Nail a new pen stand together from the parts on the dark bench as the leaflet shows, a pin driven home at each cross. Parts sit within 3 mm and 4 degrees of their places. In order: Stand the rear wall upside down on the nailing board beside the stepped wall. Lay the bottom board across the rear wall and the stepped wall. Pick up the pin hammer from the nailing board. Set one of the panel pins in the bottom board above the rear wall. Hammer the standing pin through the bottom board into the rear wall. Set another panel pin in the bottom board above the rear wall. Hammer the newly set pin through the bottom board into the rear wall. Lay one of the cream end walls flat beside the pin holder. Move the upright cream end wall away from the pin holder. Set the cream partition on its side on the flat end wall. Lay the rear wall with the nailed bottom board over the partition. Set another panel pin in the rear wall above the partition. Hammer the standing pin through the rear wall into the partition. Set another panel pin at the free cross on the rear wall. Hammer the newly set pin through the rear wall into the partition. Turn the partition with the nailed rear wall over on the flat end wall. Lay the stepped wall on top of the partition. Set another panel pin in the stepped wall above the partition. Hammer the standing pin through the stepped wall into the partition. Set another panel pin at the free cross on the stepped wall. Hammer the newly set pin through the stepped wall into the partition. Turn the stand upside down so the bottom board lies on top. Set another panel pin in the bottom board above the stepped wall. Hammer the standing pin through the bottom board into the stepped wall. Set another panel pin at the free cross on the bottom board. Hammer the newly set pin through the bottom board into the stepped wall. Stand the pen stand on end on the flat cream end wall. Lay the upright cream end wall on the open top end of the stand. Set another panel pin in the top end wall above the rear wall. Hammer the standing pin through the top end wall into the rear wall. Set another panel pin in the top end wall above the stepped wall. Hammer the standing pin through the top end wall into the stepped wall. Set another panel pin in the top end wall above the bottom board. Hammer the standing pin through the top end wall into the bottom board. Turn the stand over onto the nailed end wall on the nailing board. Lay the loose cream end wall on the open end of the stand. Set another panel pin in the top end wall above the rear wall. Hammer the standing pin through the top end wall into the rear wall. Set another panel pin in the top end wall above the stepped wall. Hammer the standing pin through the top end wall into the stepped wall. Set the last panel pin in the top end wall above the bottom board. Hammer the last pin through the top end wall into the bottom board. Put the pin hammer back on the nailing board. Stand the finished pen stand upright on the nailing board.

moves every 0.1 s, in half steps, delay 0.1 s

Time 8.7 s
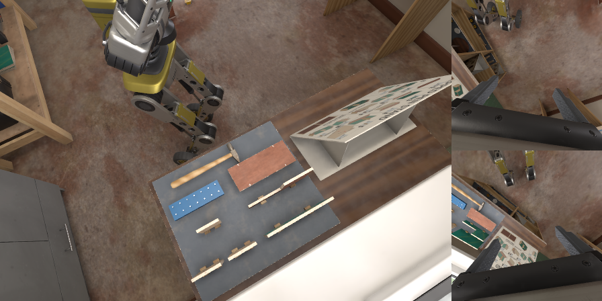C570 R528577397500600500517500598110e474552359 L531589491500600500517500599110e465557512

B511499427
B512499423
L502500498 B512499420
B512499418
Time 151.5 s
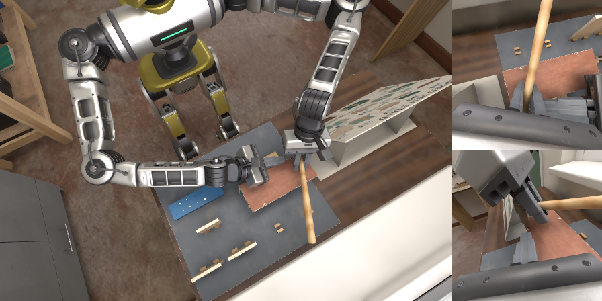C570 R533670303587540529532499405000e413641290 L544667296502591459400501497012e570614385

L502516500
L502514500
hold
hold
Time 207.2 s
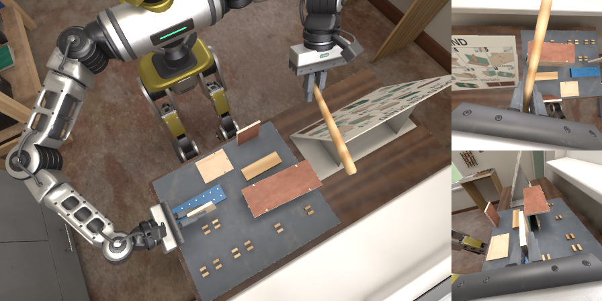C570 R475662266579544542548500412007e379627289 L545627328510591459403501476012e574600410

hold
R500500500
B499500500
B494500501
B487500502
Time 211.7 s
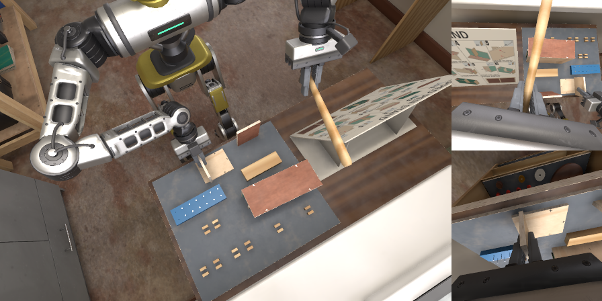C570 R469690306521590462588500548007e402617288 L544627332511591459403501476012e571600414

hold
R500502500500500498524
hold
hold
hold
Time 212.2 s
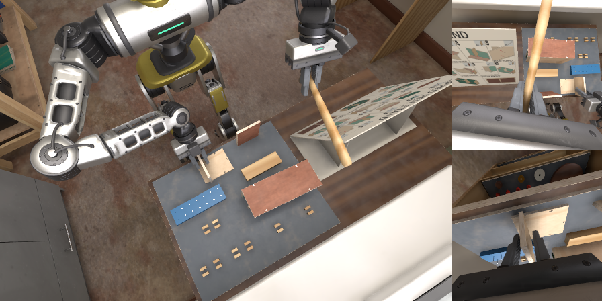C570 R469691306522590462588499548031e402617288 L544627332511591459403501476012e571600414

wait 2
R499492504
R496478509
R491462514
R488452521500500502500
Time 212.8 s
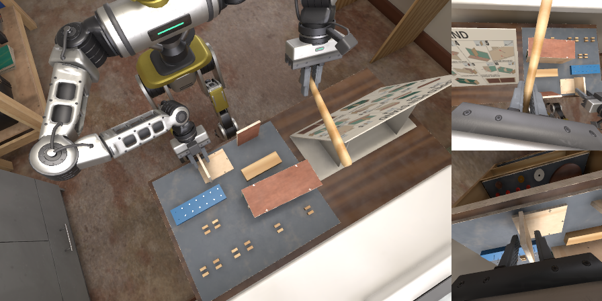C570 R468688307522590462588499548031e401616288 L544627332511591459403501476012e571600414

R488452521
R491462516
R494476509
hold
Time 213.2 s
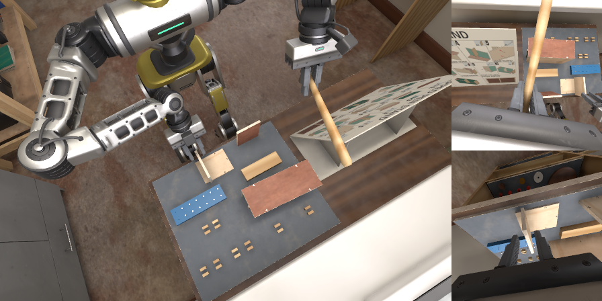C570 R466679311521590462587500548031e401611288 L544627332511591459403501476012e571600414

hold
hold
R496488482
R494472460
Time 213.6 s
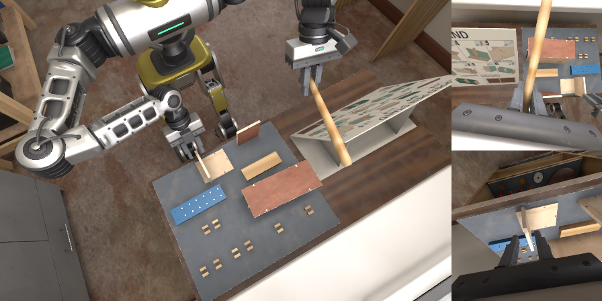C570 R466678311521590462588500548031e401610288 L544627332511591459403501476012e571600414

R490456439
R489450427506504499500
R500464441524514497500
R515486462542524496500
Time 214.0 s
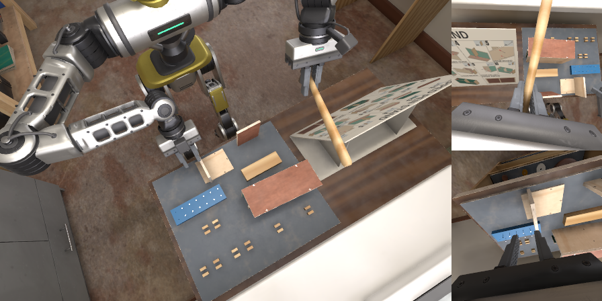C570 R464670300521590463588499547031e389605289 L544627332511591459403501476012e571600414

R525502481550530494500e490506500
R526508489551532492500
R525506495553532489500
R525506495553530487500
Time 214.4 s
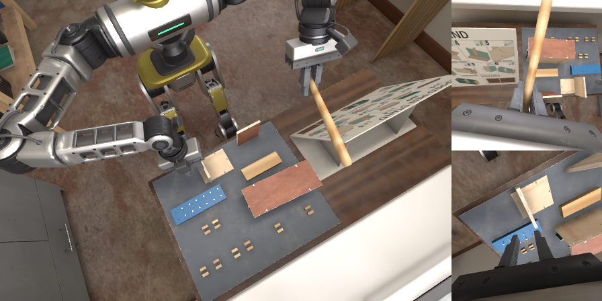C570 R468669294521597491595482525031e386606289 L544627332511591459403501476012e571600414

R527504494552530485500
R527504494552530483500
R527502494552530483500
R527502492551528481500
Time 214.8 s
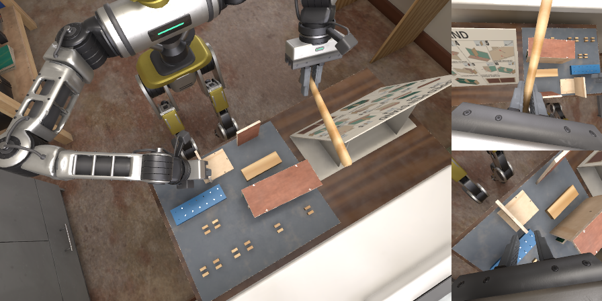C570 R474669293532592523595469494031e385613289 L544627332511591459403501476012e571600414

R529500492551528479500
R529498492551530479500
R531496490551530479500
R532498487549528480500
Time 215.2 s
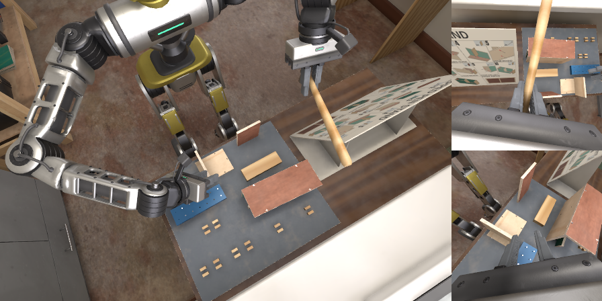C570 R480669291551572546585465461031e384622290 L544627332511591459403501476012e571600414

R532498485549528478500
R530496486551530478500
R529494484550530476500
R531494481548530476500
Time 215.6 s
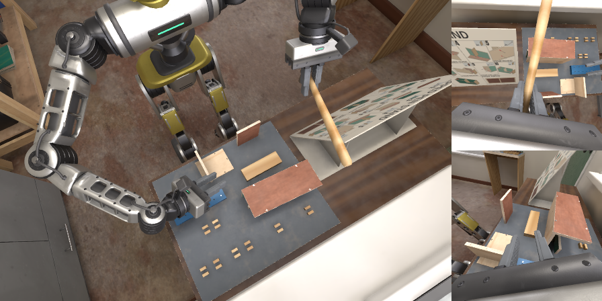C570 R487669288571544555568473432031e385633292 L544627332511591459403501476012e571600414

R531496480548528476500e509548516
R528502478546528476505e512550520
R529526474539522482500
R531552469528516488500
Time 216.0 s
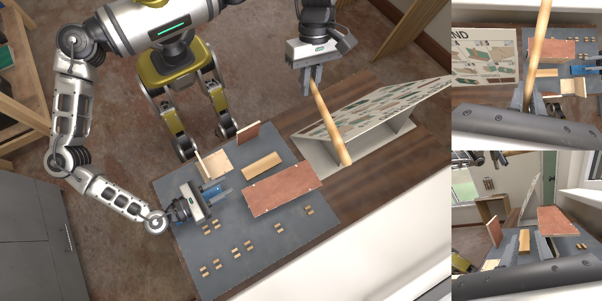C570 R493668284587511548548491413036e387644296 L544627332511591459403501476012e571600414

R526558476513508493500
R516546487504504497500
R507524493
hold
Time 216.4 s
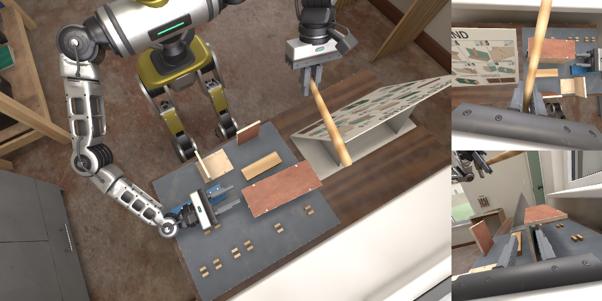C570 R498679279591500542542500409036e397653299 L544627332511591459403501476012e571600414

hold
R500500500
R504500501
R520500508
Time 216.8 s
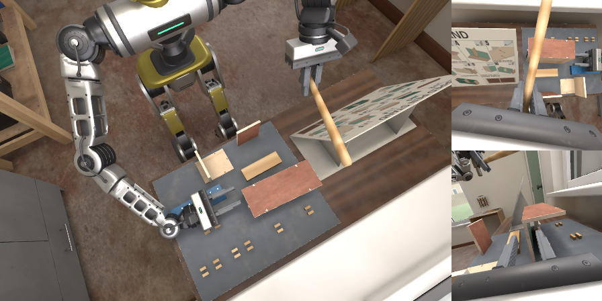C570 R498680278591500541541500409036e398653300 L544627332511591459403501476012e571600414

R536500517
R549500523
R551500522
R549500523
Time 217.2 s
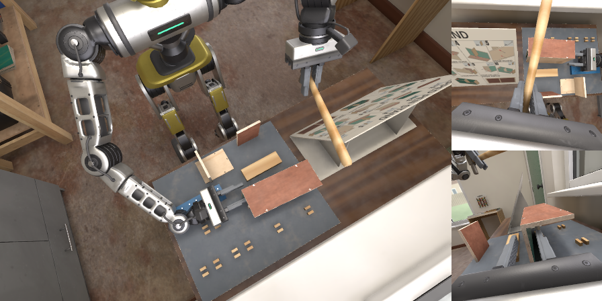C570 R507680282591500541541500409036e402654300 L544627332511591459403501476012e571600414

R545500520
R540500518
R534500516
R520500508
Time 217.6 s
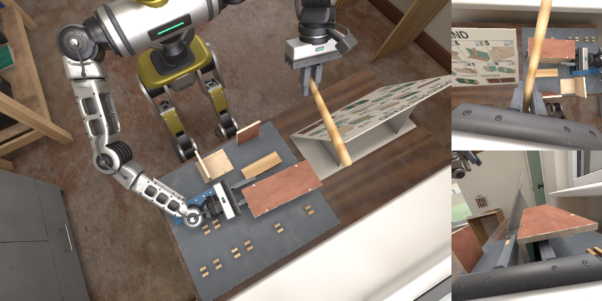C570 R516680286591500541541500409036e409655301 L544627332511591459403501476012e571600414

R507500503
hold
R498500500500500500464
hold
hold
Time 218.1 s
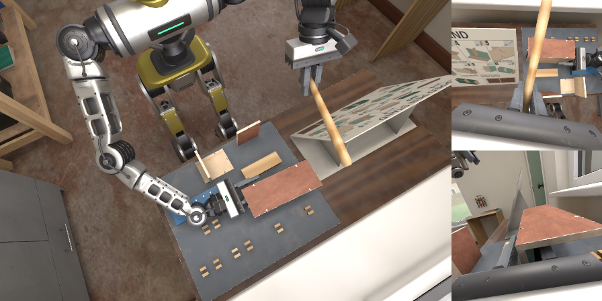C570 R518680287591500541541500409036e411655302 L544627332511591459403501476012e571600414

hold
hold
hold
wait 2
R493478497
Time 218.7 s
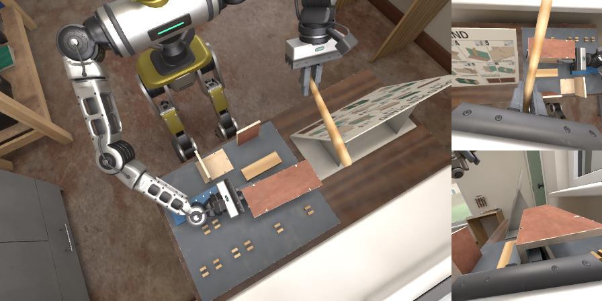C570 R517680287591500541541500409008e411655302 L544627332511591459403501476012e571600414

R480454492
R447438482e434470475
R419440474
R404442468
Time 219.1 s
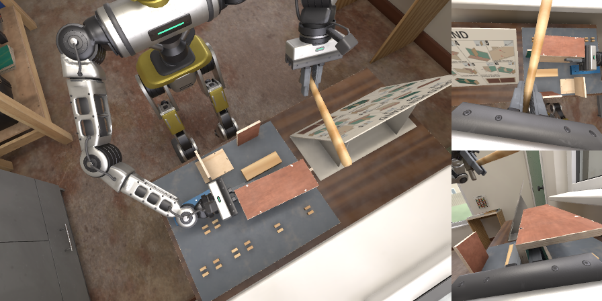C570 R510671284591501541541500409008e403652299 L544627332511591459403501476012e571600414

R402444469506498501500
R408452478520498508500
R416466490538498517500
R436484505552498524500
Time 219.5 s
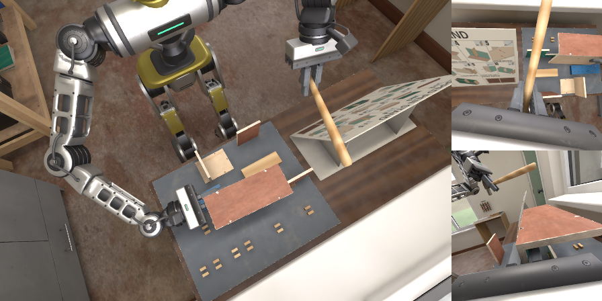C570 R490660278591501542541511410008e385644296 L544627332511591459403501476012e571600414

R451496512557498527500e459470500
R460502516559496529500e469474500
R462502516559496529500
R463502518559498529500
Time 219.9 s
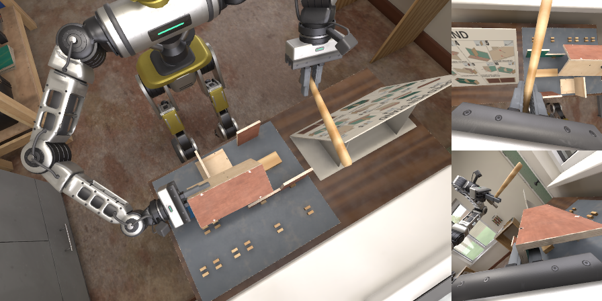C570 R479660281590502544536555424008e374638297 L544627332511591459403501476012e571600414

R462502516559498529500
R463502518559498529500
R463502518559496529500
R462502516559496529500
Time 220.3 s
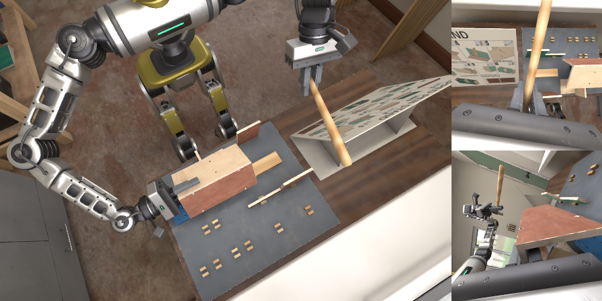C570 R471660284589502546520588457008e368635299 L544627332511591459403501476012e571600414

R462512516559498529500
R469542519550498525500
R475570519536498517500e505516503
R487572517518498509500
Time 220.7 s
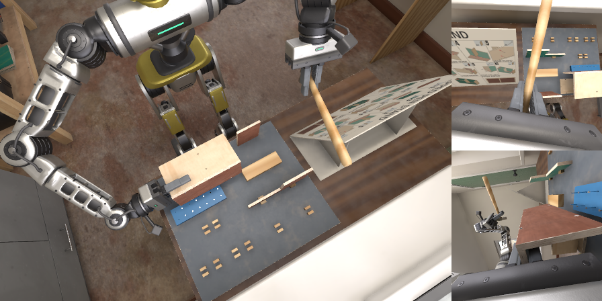C570 R464667288587501549502600494008e364633300 L544627332511591459403501476012e571600414

R496556511507500503500
R499532506
hold
hold
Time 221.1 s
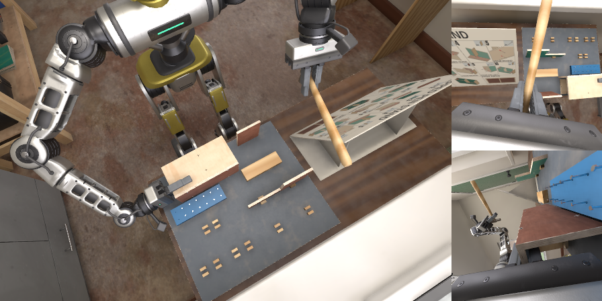C570 R463677290587501549499600500008e366638301 L544627332511591459403501476012e571600414

hold
hold
R498508500502500498500
R496518503504500497500
R496516503
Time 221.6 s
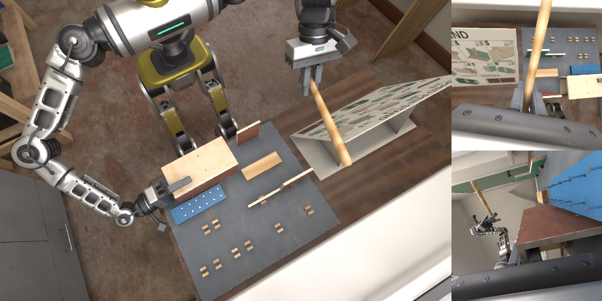C570 R462678290587500549500600500008e367638301 L544627332511591459403501476012e571600414

hold
hold
R500502500500500502524
hold
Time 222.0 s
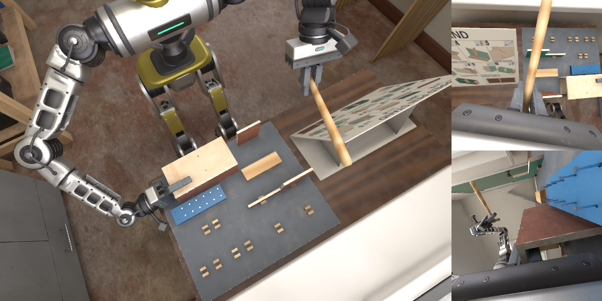C570 R462679290587500549500600500008e367639301 L544627332511591459403501476012e571600414

hold
hold
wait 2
R495500497
R475498487
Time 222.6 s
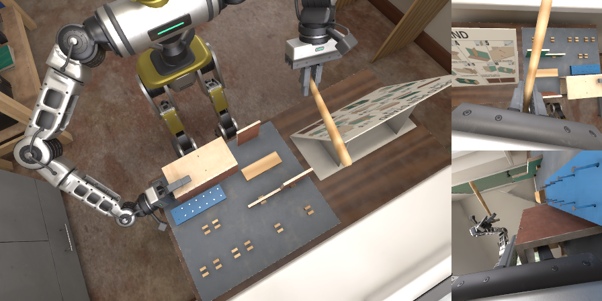C570 R462679290587500549499600501032e367639301 L544627332511591459403501476012e571600414

R452498473500500498500
R433500463
R426500458
R433500463
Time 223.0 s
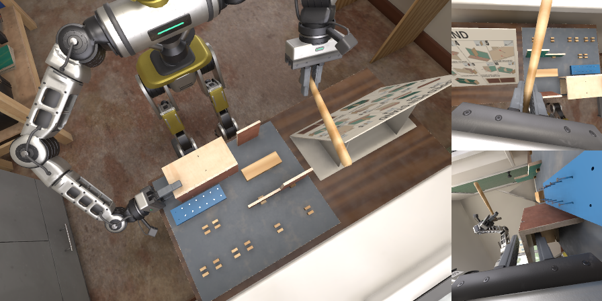C570 R453679285587500549500600501032e365638302 L544627332511591459403501476012e571600414

R450500473
R475500487
hold
hold
